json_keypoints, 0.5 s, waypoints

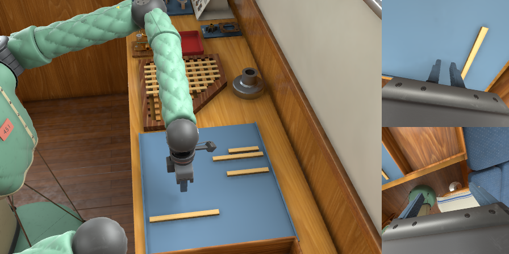R 567 -610 1074, 0 0 -100, 0 -100 0, 110. L 700 -204 910, 0 1 -100, 12 -99 -1, 23. Base. Camera 706 -942 1871, 2 71 -70, 100 -2 0
{"right": {"points": [567.7, -609.7, 1193.7, 567.4, -544.6, 1073.7, 567.5, -674.6, 1073.6]}, "left": {"points": [700.8, -205.0, 1030.4, 702.9, -225.5, 910.3, 697.9, -183.0, 910.6]}, "base": [0.0, 0.0, 0.000]}

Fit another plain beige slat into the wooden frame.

{"right": {"points": [567.5, -610.1, 1193.7, 567.3, -544.9, 1073.8, 567.4, -674.9, 1073.6]}, "left": {"points": [703.2, -276.2, 1013.7, 705.9, -297.3, 893.7, 700.9, -254.8, 893.8]}}
